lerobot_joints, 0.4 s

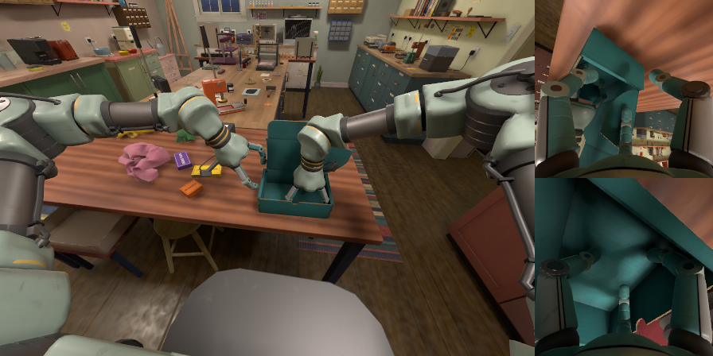R joints 113 13 -125 95 -86 72 45, 493 -51 17, -1 0 -100, -100 -7 1, 72, tips 0 -44 147, 39 22 147, -38 22 147. L joints 107 46 -100 114 -102 68 124, 505 116 112, 26 -42 -87, 32 89 -33, 78, tips 0 48 147, 42 -24 147, -42 -18 146. Torso joints 288. Base. Camera 104 13 469, 73 10 -68, 14 -99 0
{"right_j1.pos": 113.4, "right_j2.pos": 12.9, "right_j3.pos": -125.1, "right_j4.pos": 95.3, "right_j5.pos": -86.2, "right_j6.pos": 71.6, "right_j7.pos": 45.1, "right_grip.pos": 51, "right_thumb_x.pos": 0.0, "right_thumb_y.pos": -44.5, "right_thumb_z.pos": 146.6, "right_index_x.pos": 38.5, "right_index_y.pos": 22.1, "right_index_z.pos": 146.6, "right_middle_x.pos": -37.7, "right_middle_y.pos": 22.3, "right_middle_z.pos": 146.6, "left_j1.pos": 106.6, "left_j2.pos": 45.7, "left_j3.pos": -100.0, "left_j4.pos": 113.9, "left_j5.pos": -102.5, "left_j6.pos": 68.3, "left_j7.pos": 124.0, "left_grip.pos": 55, "left_thumb_x.pos": 0.0, "left_thumb_y.pos": 47.9, "left_thumb_z.pos": 146.6, "left_index_x.pos": 41.8, "left_index_y.pos": -24.4, "left_index_z.pos": 146.7, "left_middle_x.pos": -41.6, "left_middle_y.pos": -18.0, "left_middle_z.pos": 145.8, "t1.pos": 288.0, "forward.pos": 0.0, "left.pos": 0.0, "turn_left.pos": 0.0}

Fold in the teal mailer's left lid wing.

{"right_j1.pos": 111.9, "right_j2.pos": 12.3, "right_j3.pos": -126.0, "right_j4.pos": 95.6, "right_j5.pos": -87.5, "right_j6.pos": 69.8, "right_j7.pos": 46.9, "right_grip.pos": 59, "right_thumb_x.pos": 0.0, "right_thumb_y.pos": -44.5, "right_thumb_z.pos": 147.6, "right_index_x.pos": 39.9, "right_index_y.pos": 23.9, "right_index_z.pos": 148.2, "right_middle_x.pos": -52.8, "right_middle_y.pos": 25.4, "right_middle_z.pos": 148.6, "left_j1.pos": 109.7, "left_j2.pos": 32.8, "left_j3.pos": -103.1, "left_j4.pos": 110.8, "left_j5.pos": -114.4, "left_j6.pos": 74.1, "left_j7.pos": 141.2, "left_grip.pos": 57, "left_thumb_x.pos": 0.0, "left_thumb_y.pos": 47.9, "left_thumb_z.pos": 146.6, "left_index_x.pos": 41.9, "left_index_y.pos": -24.3, "left_index_z.pos": 147.0, "left_middle_x.pos": -40.6, "left_middle_y.pos": -27.5, "left_middle_z.pos": 146.8, "t1.pos": 287.3, "forward.pos": -0.1, "left.pos": 0.0, "turn_left.pos": 0.0}
